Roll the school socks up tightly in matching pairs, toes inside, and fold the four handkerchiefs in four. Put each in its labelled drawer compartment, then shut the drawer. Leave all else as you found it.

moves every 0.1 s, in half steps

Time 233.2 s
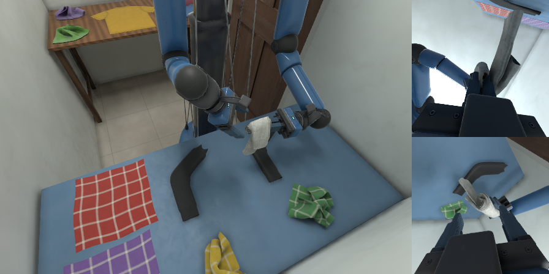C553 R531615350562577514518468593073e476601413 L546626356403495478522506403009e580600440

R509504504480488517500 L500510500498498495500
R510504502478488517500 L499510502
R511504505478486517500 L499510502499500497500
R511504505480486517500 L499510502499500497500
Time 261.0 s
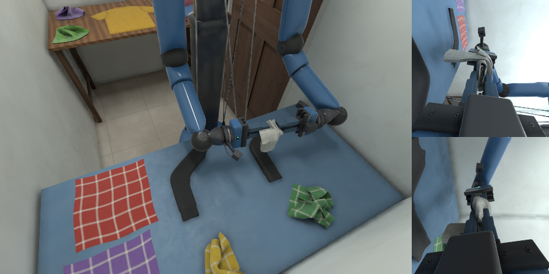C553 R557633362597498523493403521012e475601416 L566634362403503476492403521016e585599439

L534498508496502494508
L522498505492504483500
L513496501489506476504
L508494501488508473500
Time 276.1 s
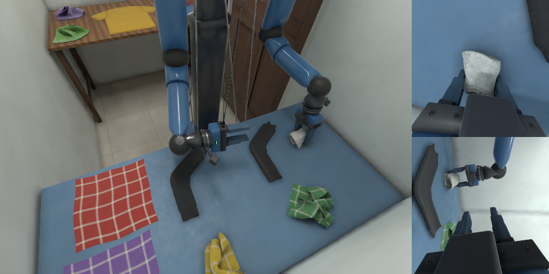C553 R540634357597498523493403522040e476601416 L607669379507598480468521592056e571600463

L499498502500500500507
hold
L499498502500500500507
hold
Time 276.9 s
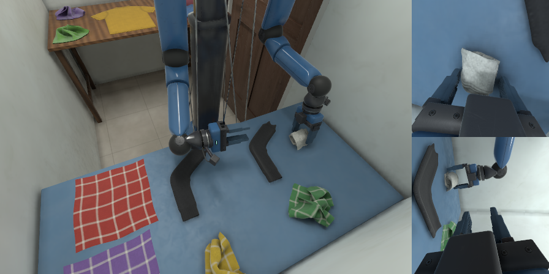C553 R540634357597498523493403522040e476601416 L607669379507598480468521592078e571600464

hold
hold
hold
R503500499497498503500 L501488498500500500504
R503500497494494504500 L501474498
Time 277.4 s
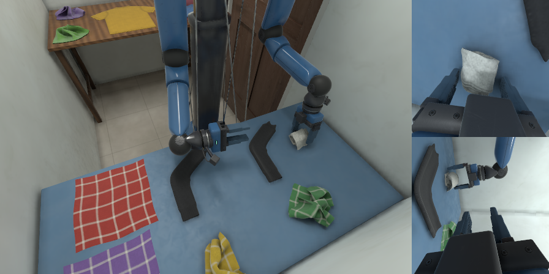C553 R540634357597499523494403523040e476601416 L607667380507598480468521592082e571600464

R505502498491492507500 L500458500
R508504497487490510500 L498446504500500500494
R508502497483488510500 L496444509500498500500
R508502497482486512500 L496450516501494503492
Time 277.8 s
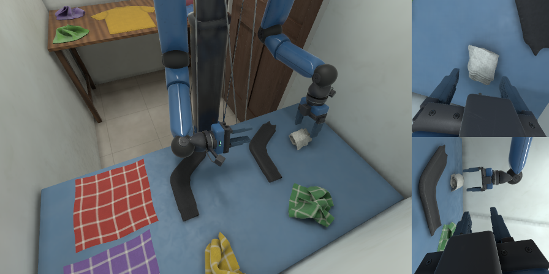C553 R541634357595507529497405530040e476601413 L607658380507598480468521592082e570600466

R509504495482486512500 L496468516501484503500
R511504494482486512500 L497486512501476503500
R510504496484486513500 L498494510500472504500
R509504495484486513500 L497494512500470504496
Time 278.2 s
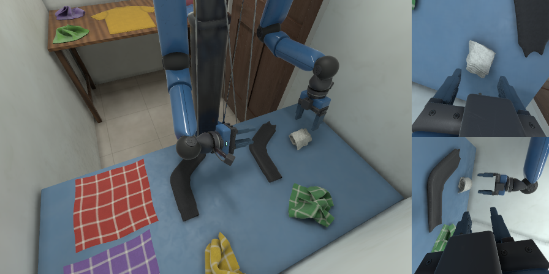C553 R543635356591520537502410543040e477601409 L606652383508598482455520587074e570599468

R509504495482486512500 L495496511501470503500
R510504498482484512500 L495496511501470503500
R510504496482486512500 L497494512500470504500
R510504496482486512500 L497494512500470504497
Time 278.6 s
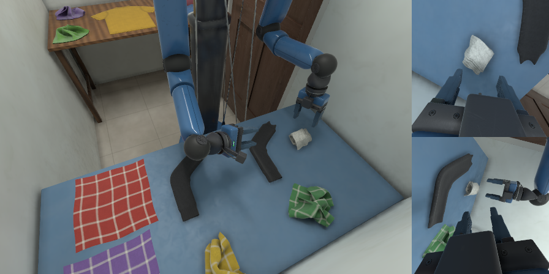C553 R546636355583534544505417555040e478600405 L605651386509598484435518574070e569599469

R510504496482486512500 L498496510501470503500
R510504496482486512500 L498496510501472503500
R510506498482486512500 L497496512500472504500
R510506498482486512500 L497496512500470504496
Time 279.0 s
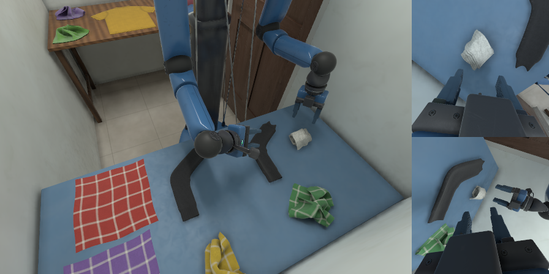C553 R548638354574548547506426567040e480600402 L604650388510599486420516558067e569599470

R510504496484486513500 L498496510501470503500
R510502496483486514500 L498496510501470503500
R510504496482486512500 L498498510500472504500
R510504496482486512500 L498498510500472504496
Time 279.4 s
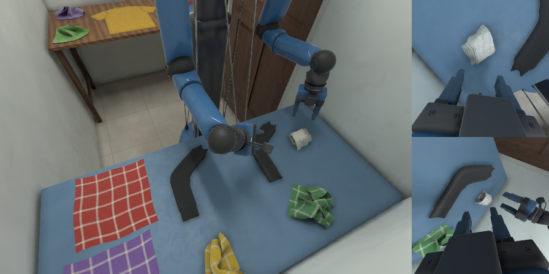C553 R551639353563562547504437578040e482600399 L604649391510599489407513535063e569599471

R510504496482486512500 L498498510500470504500
R512504498482486512500 L498498510500470504500
R512504498482486512500 L498496510501470503500
R512504497482486512500 L499496508503470503497
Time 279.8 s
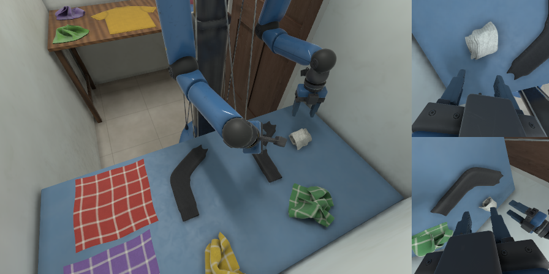C553 R553640352551574544501449586040e485599397 L603649393509599492401510512059e569599471

R512506497482486512500 L497498507502472505500
R512506497482486512500 L497498507500472504500
R513506495482486512500 L499498508501470503500
R514506497484486513500 L499498508501470503496
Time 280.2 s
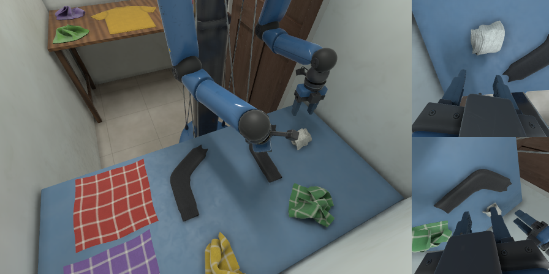C553 R556641351540583538496460592040e488598395 L603648394508600495401507492056e569599471

R513508499484486513500 L499498506500470504500
R514508497482486512500 L499500506500470504500
R515508496482486512500 L499500506501472503500
R516508498482486512500 L499498506501472503496
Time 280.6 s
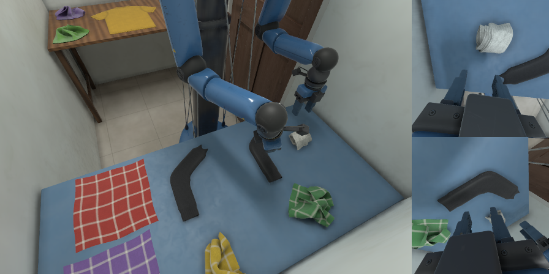C553 R559643351527592529488473595040e492598394 L603648396506600497406505467052e568599471

R516508498482486512500 L499498506500470504500
R516506498482486512500 L500498504500470504500
R516508498482486512500 L500500504501470503500
R516508498482486512500 L500500504501470503496
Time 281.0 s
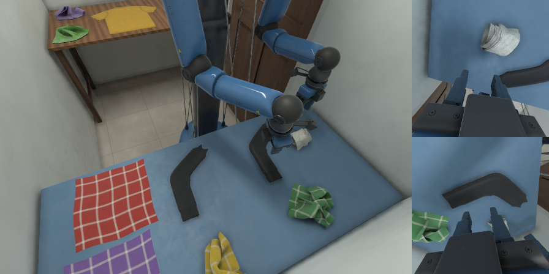C553 R563645350515597518479485597040e496597393 L603648397504600499416503446048e568599470

R516508498482486512500 L500500504500472504500
R517508496482486512500 L499498502500472504500
R516506498485488511500 L499498502501474503500
R515506500485490509500 L501500503501476503500
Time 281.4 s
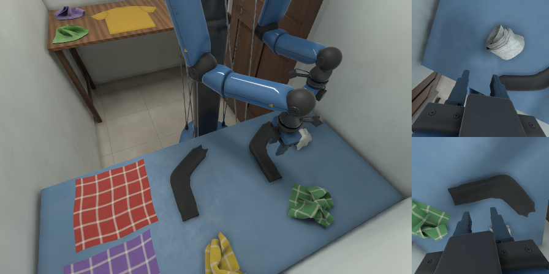C553 R567647349504600507470495595040e500596394 L603648398501600500429501429044e568599469

R512504498488492508500 L502500501499480502500
R507502499491494505500 L500500500499486502500
hold
hold
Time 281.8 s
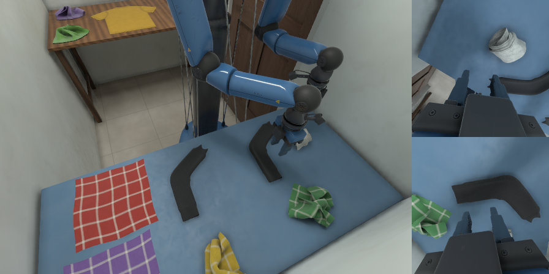C553 R568648349500600500466500594040e502595394 L603648398500600500438500422044e568599469

R500500500500500500500 L500498500
hold
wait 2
B500497499
B499487498
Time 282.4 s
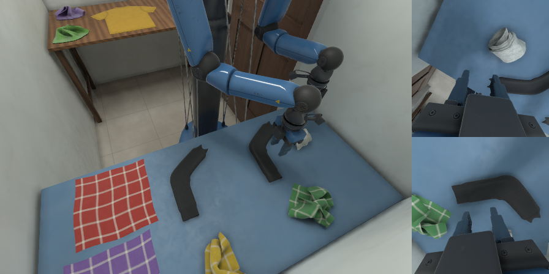C553 R568648349500600500466500594040e502595394 L603648398500600500437499422044e567599469

B498473496
B498462494
B498456493
B497454493
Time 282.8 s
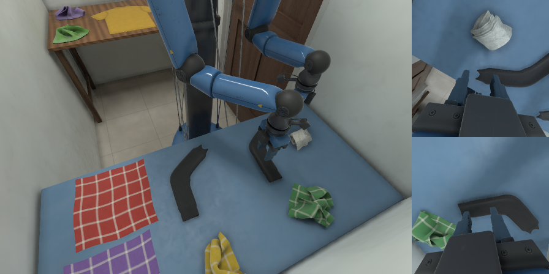C553 R552648343500600500467500594040e487595389 L588648391500600500436499423044e553599463

B497457493
B498466495
B499478497
B499491498
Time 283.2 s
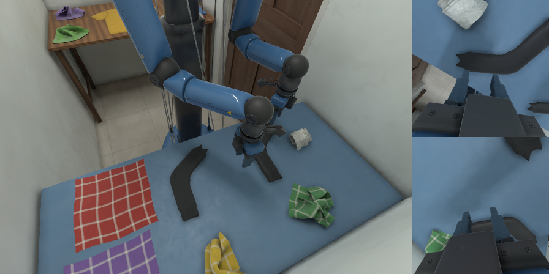C553 R534648338501600500469500595040e471595385 L571647385500600500435500424044e539599458

hold
hold
hold
hold
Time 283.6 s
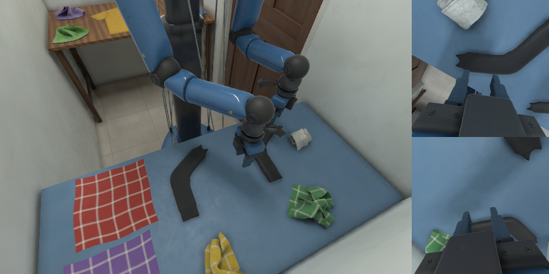C553 R536648338500600500469500595040e471595385 L572648385499600500435499424044e539599457

hold
hold
hold
hold
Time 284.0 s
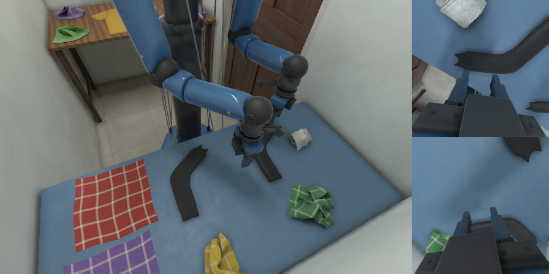C553 R534648338500600500469500595040e470595385 L571648385500600500435500424044e538599457

L502502501
R500510500e500510500 L500510500e500510500
R498526499e500528500 L498526499e500528500
R498538499e500540500 L498538499e500540500
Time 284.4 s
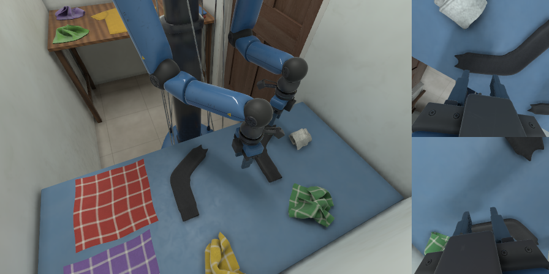C553 R535651338500600500469500595040e470598385 L571651385500600500435500424044e539602457

R500540500e500542500 L500540500e500542500
R502532501e500536500 L502532501e500536500
R502518501e500520500 L500516500e500520500
R500504500
